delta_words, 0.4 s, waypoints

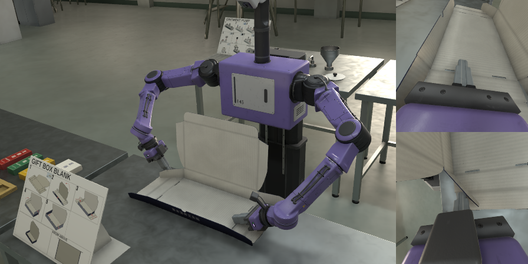R -204 939 1569, 45 88 -15, -51 11 -85, 0. L 64 956 1225, -73 43 53, 59 1 81, 0. Base. Camera 1776, -3 44 90, 100 8 0

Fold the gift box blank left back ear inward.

R right 32 down 1 near 79 tipaway 10 ccw 6 tipright 7 L right 2 down 13 tipnear 1 tipright 2 B500500500
